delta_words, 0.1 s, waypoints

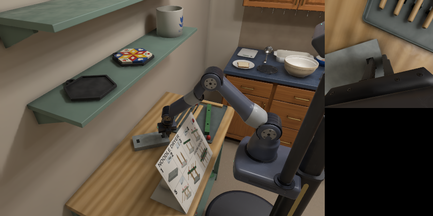R 1 984 1081, -6 97 24, 97 0 24, 21. Base. Camera 1865, -1 58 82, 100 2 0

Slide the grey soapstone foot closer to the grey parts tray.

R right 2 down 1 tipaway 0 close 9 B500500500
